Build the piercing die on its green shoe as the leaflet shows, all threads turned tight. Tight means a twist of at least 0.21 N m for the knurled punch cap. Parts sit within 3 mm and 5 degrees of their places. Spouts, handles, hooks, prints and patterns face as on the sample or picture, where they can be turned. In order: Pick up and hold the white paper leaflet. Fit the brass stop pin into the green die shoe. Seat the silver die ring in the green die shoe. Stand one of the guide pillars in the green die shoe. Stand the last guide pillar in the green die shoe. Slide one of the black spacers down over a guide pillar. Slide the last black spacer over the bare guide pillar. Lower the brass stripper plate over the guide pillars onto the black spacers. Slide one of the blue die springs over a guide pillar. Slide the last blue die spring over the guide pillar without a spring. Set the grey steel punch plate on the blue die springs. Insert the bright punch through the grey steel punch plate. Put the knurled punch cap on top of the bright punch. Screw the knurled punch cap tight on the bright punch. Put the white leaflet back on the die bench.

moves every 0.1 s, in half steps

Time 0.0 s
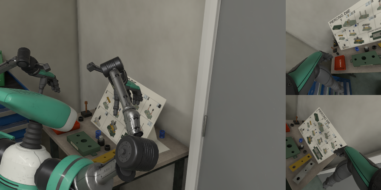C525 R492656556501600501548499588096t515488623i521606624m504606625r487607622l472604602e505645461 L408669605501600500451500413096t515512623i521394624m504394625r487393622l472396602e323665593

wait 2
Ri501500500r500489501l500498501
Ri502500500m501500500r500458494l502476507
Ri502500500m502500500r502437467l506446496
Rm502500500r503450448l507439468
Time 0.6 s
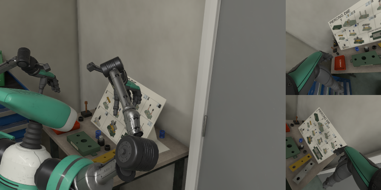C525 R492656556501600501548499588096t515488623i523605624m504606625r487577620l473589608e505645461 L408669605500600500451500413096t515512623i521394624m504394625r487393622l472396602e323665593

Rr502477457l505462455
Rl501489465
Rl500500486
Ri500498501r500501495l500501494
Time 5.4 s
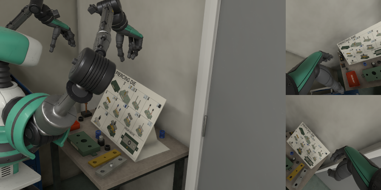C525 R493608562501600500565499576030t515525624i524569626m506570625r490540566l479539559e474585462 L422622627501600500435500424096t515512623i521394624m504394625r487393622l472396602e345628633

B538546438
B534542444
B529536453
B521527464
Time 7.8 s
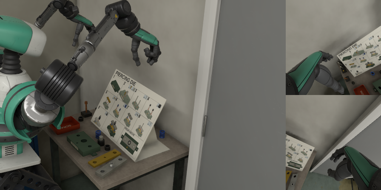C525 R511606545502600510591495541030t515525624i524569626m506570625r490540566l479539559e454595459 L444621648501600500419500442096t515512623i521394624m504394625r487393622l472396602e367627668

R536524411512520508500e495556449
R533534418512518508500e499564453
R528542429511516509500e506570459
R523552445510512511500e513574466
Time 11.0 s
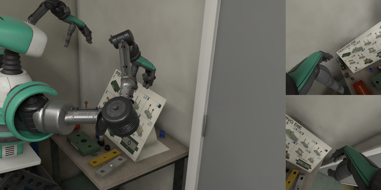C525 R508642576495600497583506555030t515525624i524569626m506570625r490540567l479539559e493629487 L434622645501600500419501441096t515512623i521394624m504394625r487393622l472396602e356624668

R497516602494500508500 L450500484e449488492
R499522603494500508500 L466502487e465496495
R501520604496500509500 L481498493e478492494
R501522604496500509500 L491498496
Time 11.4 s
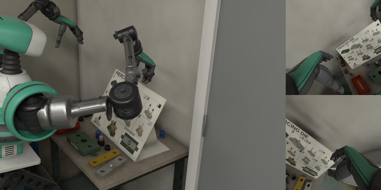C525 R508645597488599492583515554030t515525624i524569626m506570625r490540567l479539559e495626509 L426622642501600500419501441096t515512623i521394624m504394625r487393622l472396602e347623666

R499520603496498509500
R499522603494498508500
R499520603494500508500
R498520600496500509500
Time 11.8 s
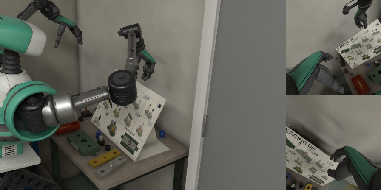C525 R508650619481597486581523554030t515525624i524569626m506570625r490540567l479539559e490625533 L426621642501600500419501442096t515512623i521394624m504394625r487393622l472396602e347623666

R498522596497500507500
R499528579497500507500 L500500500
R500530557497500505500
R501528531498500504500
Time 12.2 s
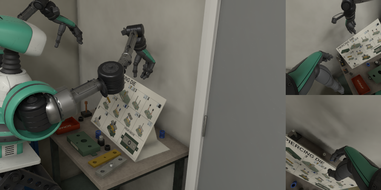C525 R508656636475595483579530553030t515525624i524569626m506570625r490540567l479539559e479625552 L426622642501600500419501442096t515512623i521394624m504394625r487393622l472396602e347623666

R502520514499500502500
R503510503
R500504500
hold
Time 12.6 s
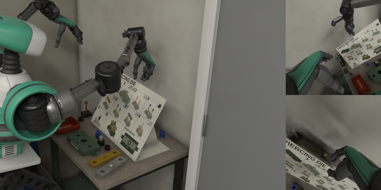C525 R508658638475595482579531553030t515525624i524569626m506570625r490540567l479539559e477626555 L426621642501600500419501442096t515512623i521394624m504394625r487393622l472396602e347623666

hold
hold
R501512489501500498500
R501526478503500499500t500502500i500496500m500497500
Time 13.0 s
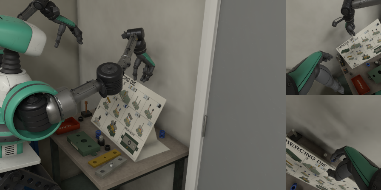C525 R508661637476595483579530553029t515525624i524569626m506570625r490540567l479539559e478627553 L426622642501600500419501442096t515512623i521394624m504394625r487393622l472396602e347623666

R497536477503500499500t500504500i500494500m500495500e536518459
R490538482i500494500m500495500
R490532489t500504501i500494500m500495500
R492520494i500494500m500495500
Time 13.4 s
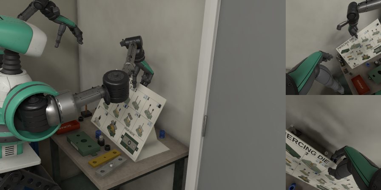C525 R507668633476596484579529554018t515529625i524561626m506563625r490540567l479539559e485631546 L426621642501600500419500442096t515512623i521394624m504394625r487393622l472396602e347623666

R495510497t500504500i500494500m500495500
Rt500506500i500493500m500495500
Rt500506500i500493500m500495500
Rt500505500i500494500m500495500
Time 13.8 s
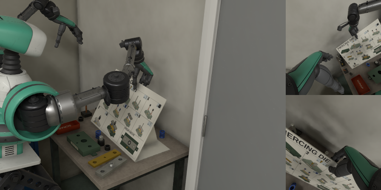C525 R506669633476596484579529554005t515535625i524553626m506557625r490540567l479539559e485632546 L426621642501600500419501442096t515512623i521394624m504394625r487393622l472396602e347623666

Rt500506500m500495500
Rt500501499m500495500
Rt500509497i498494498m500497498r500500499
R500498500t502524490i496486494m499491494r500500497l500501498
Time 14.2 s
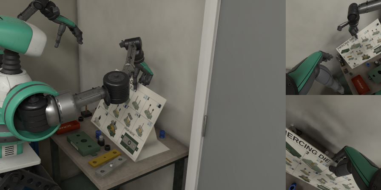C525 R506669633476596484579529553000t515537624i524551626m506552625r490540566l479539559e485632546 L426622642501600500419501442096t515512623i521394624m504394625r487393622l472396602e347623666

R494494495501500498500t505537481i494480490m499486490l500500497
R483486488504500495500t506539477i493479489m499485490r500500497
R471476478506500492500t506538478i492478489m499484490r500500497l501500498
R457470469507500490500r500500497l501501498
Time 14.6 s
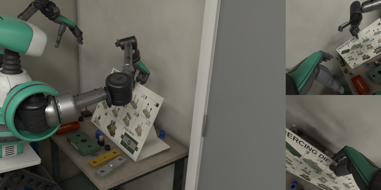C525 R503667631479597486580526554000t515540624i525551626m506551624r490540563l479539556e488632542 L426622642501600500419500442096t515512623i521394624m504394625r487393622l472396602e347623666

R449466463507500490500t505537479i492477488r500500497l501501498
R449460463507500490500r500500497l500500498e515480458
R467450476505500494500
R489440486m498485491r500501497l500500498
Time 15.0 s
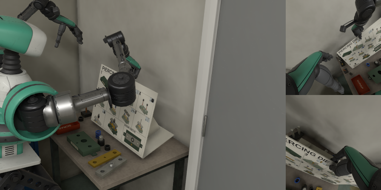C525 R493658624486599491582517555000t515539624i524549625m507551624r490540559l479540553e491628534 L426621642501600500419501442096t515512623i521394624m504394625r487393622l472396602e347623666

R506428472498498499500
R516422446
R525440417499498502500t507538478i493479489r500501499l500501499
R529464399e522496413
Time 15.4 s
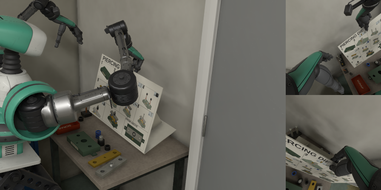C525 R497645611486599491581517556000t514539624i524549625m505552624r490541557l479541552e492624526 L426622642501600500419500442096t515512623i521394624m504394625r487393622l472396602e347623666

R532476392500498500500e518502403
R534480392r499501499l500501499e514506403
R531482393e507510404
R531480393497498501500e499512405
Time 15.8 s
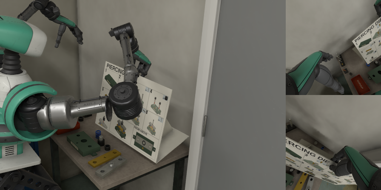C525 R503641588486599491581517557000t514539624i524550626m505552624r490542556l478542551e495625505 L426622642501600500419500442096t515512623i521394624m504394625r487393622l472396602e347623666

R531478393e492510406
R534480392
R538480394
R541482396499498502500
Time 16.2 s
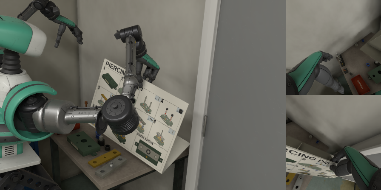C525 R511637565486599491580517557000t513539624i523548625m506554625r490542556l478542551e492628485 L426621642501600500419501442096t515512623i521394624m504394625r487393622l472396602e347623666

R547482398i494481490m499481489r500501500
R551480403
R557480405498500499500t511538478i495484491m498479486
R561480409498498499500
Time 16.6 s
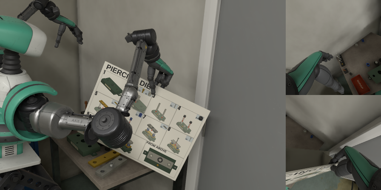C525 R522634544486599490579517558000t510539623i522545624m507556626r490543556l478542551e487631472 L426622642501600500419500442096t515512623i521394624m504394625r487393622l472396602e347623666

R562480412t513538479i496486493m497476485e478500466
R560482413
R552482425t515538479i496488494m496474484
R543484440t517538478i497490494m496474483
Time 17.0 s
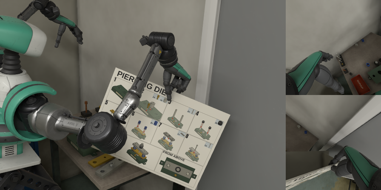C525 R534631526486599490579517559000t509539623i522544624m507555625r490543556l478542551e483632465 L426621642501600500419501442096t515512623i521394624m504394625r487393622l472396602e347623666

R530488459498500499500
R516492474i495486492m498478486
R505492489i493480490m498482490
R499494497i492476488m499487493
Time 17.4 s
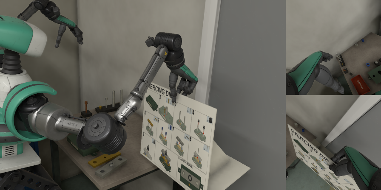C525 R538630521486598490579517559000t516539624i524552626m506549623r490543556l478542551e483632465 L426622642501600500419500442096t515512623i521394624m504394625r487393622l472396602e347623666

hold
hold
Rm499485490
Rt509538478m499483489
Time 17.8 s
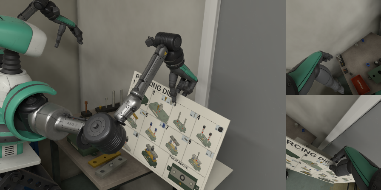C525 R537630521486598490579517559000t515539624i524549625m505552625r490543556l478542551e483632465 L426622642501600500419500442096t515512623i521394624m504394625r487393622l472396602e347623666

hold
R499494502
hold
Rt510539477m500485491
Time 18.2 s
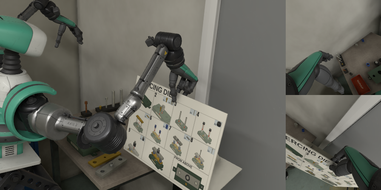C525 R538630521486598489579517559000t515539624i524550626m505551624r490543556l478542551e483632465 L426621642501600500419500442096t515512623i521394624m504394625r487393622l472396602e347623666

hold
hold
Lm500501500
Li498500500m500515500r500508501l500501501
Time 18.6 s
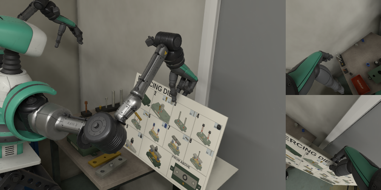C525 R538630521486598490579517559000t515539624i524550626m505551624r490543556l478542551e483632465 L426622642501600500419500442096t515512623i521394624m504394625r487393622l472396602e347623666

Li496500500m500547485r500538496l502520507
Li495500500m501555465r502563471l505552498
Lm502541453r502553450l507562471
Li498500500m502517465r502526452l505541452
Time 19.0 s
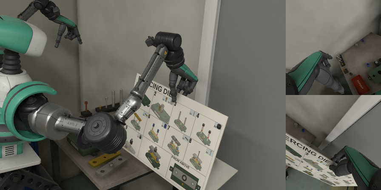C525 R538630521486598489579517559000t515539624i524550626m505551624r490543556l478542551e483632465 L426622642501600500419500442072t515512623i516396624m505454584r489459583l478458588e347623666

Lr501504473
Lm501501495l500499483
hold
L502506505500496500500t500495501i500505501m500500499r500500499l501499498
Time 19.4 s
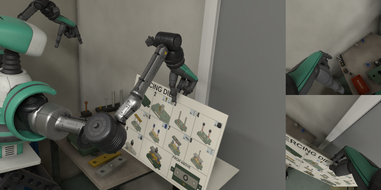C525 R538630521486598490579517559000t515539624i524550626m505551624r490543556l478542551e483632465 L426622642501600500419501441072t515512623i515395624m507456575r490460567l478461561e347623666

L509520515500488500500t500489501i500511501
L516534527500480500500t500488501i500512501l500500499
L524546535500474500500t500487500i500513500
L527554541500470500500t500488500i500513500
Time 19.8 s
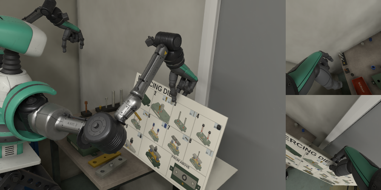C525 R538630521486598490579517559000t515539624i524550626m505551624r490543556l478542551e483632465 L430630648500600500429500429048t515497624i515411625m506456574r490460566l478461560e348625667

L528558544500468500500t500487500i500513500
L530560545501466498500t500487500i500513500
L531562547503466499500t500488500i500512500
L533562548502466501500t500490500i500512500e522510504
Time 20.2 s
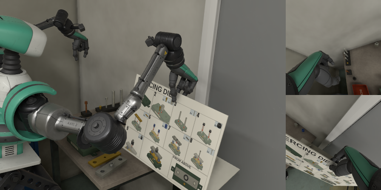C525 R538630521486598490579517559000t515539624i524550626m505551624r490543556l478542551e483632465 L437643658500600500449500414025t515482624i516427625m506456574r490460566l478461560e351629668

L533562548500464500500t500491500i500504500
L531562547501464498500t500493500i500504500
L531564547501464498500t500497499i500506499r500500499
L531564547501466498500t501484495i502521494m500500497r500500497l501500498
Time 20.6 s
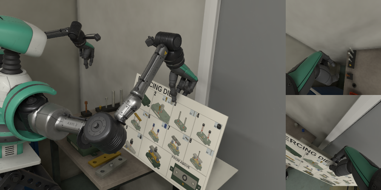C525 R538630521486598490579517559000t515539624i524550626m505551624r490543556l478542551e483632465 L445657668500600500474500403013t515474624i516435625m506456574r490460566l478461560e357632669

L531562547500466500500t500498500i500502500m499500500r500499500l501500500
L531562547502464501500t501486497i502510497m500500499r500500499l500500499
Ri492477488m500486492 L532564545503464499500t499507502i498489503m500500502r500500502l500500501e540514499
L529566542501464498500r500500501e544512496
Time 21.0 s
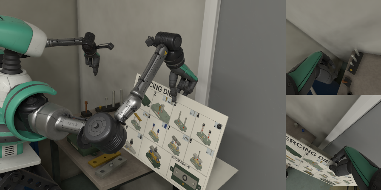C525 R538630521486598489579517559000t515539624i524550626m505551624r490543556l478542551e483632465 L452672678500600500500500400004t515467623i516440624m506456574r490460566l479461559e366635669

L526568538501464498500t499509502
L522574534500464500500
L517578525500464500500i500499500
L510580516503466499500
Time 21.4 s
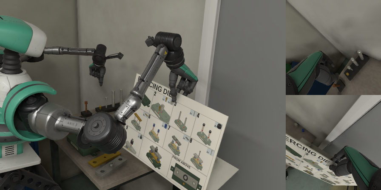C525 R538630521486598490579517559000t515539624i524550626m504551624r490543556l478542551e483631465 L456688685500600500527500404013t515473624i515434625m506456575r490460566l479461560e376641667

L505582509503470499500
L502578505500476500500
L499570502500482500500e519524493
L500560500501490498500
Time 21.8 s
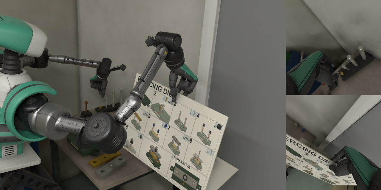C525 R538630521486598489579517559000t515539624i524550626m504551624r490543556l478542551e483632465 L457705686500600501543501410013t515473624i515434625m506456575r490460566l479461560e382648665

L500552500
L498540499500500500500
L498528499
Rt509538478i492476487 L498516499
